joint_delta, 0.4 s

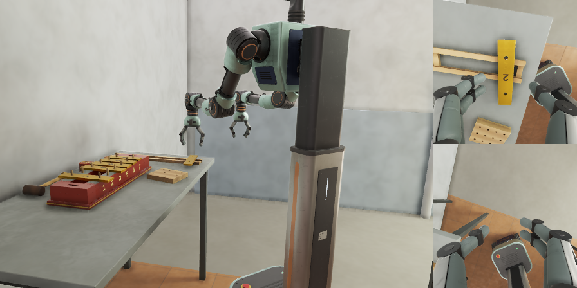R joints 40 -9 54 -12 -88 116, 645 -169 880, 12 -7 -99, -35 -94 3, 51, tips 0 -35 146, 12 33 146, -12 33 147. L joints 34 -7 64 -7 -97 55, 594 183 871, 1 2 -100, -62 -79 -3, 75, tips 0 51 146, 12 -41 147, -12 -41 147. Torso joints 792. Base. Camera -965 973 1222, 84 -51 -20, -52 -86 2

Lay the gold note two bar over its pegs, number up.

R500500501500500500501t500500500i500500500m500500500 L501507411507589509479t500485500i500507500m500507500 B500500500
